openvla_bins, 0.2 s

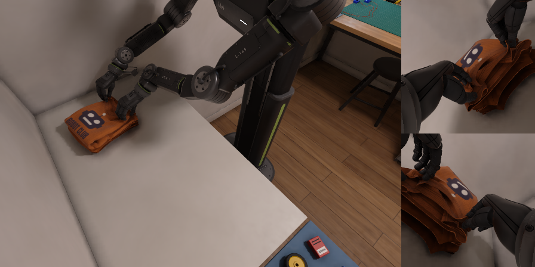R -402 -147 965, -21 79 58, -58 38 -72, 0, tips 9 32 106, 14 44 106, 1 42 107, -10 38 102, -23 40 92. L -298 -79 909, -24 70 67, 82 -23 53, 26, tips 13 -22 104, 18 -60 105, 3 -62 106, -10 -58 102, -23 -60 92. Base. Camera 738, -1 -61 -79

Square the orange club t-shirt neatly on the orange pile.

128 128 128 128 128 128 0 128 128 128 128 128 128 128 128 128 128 128 128 128 128 128 127 130 125 132 134 123 86 128 128 128 128 128 128 128 128 128 128 127 128 128 128 128 128 128 128
